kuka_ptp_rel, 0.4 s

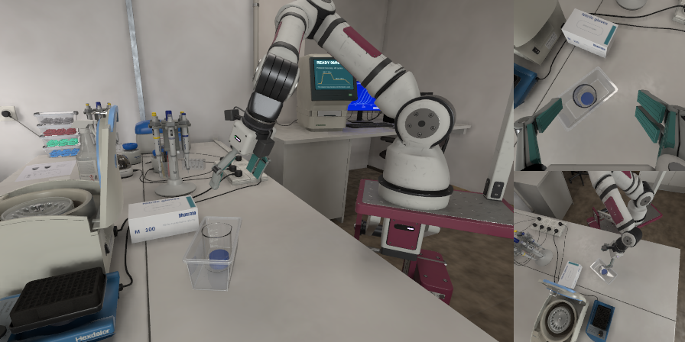R joints -77 -48 -102 126 -83 75 -52, 512 -390 221, -16 -44 -88, -94 33 0, 112. Torso joints 408. Camera 1043 -111 431, -88 -37 -30, -39 92 0

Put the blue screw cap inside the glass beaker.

END
